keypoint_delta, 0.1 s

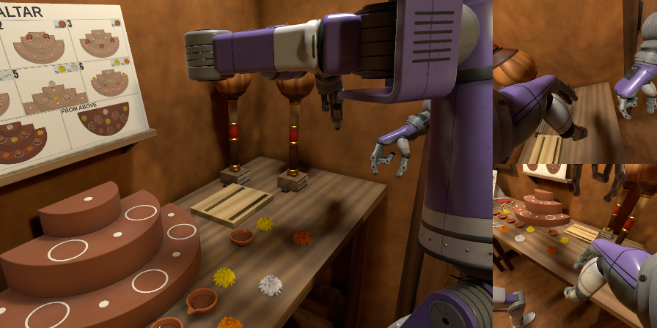R 380 396 918, -16 91 -39, -93 0 38, 28, tips 15 17 124, 15 77 126, 6 43 75, -10 40 66. L 242 261 961, 13 99 -3, -20 0 -98, 60, tips 15 -9 124, 23 -84 126, 7 -85 125, -10 -41 66. Base. Camera 562, -1 37 93, 100 2 0

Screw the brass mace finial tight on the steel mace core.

R500500500496500502504500499t500500500m500500500r500500501 L501557491512500504496500498t501500500r500500499 B500500500
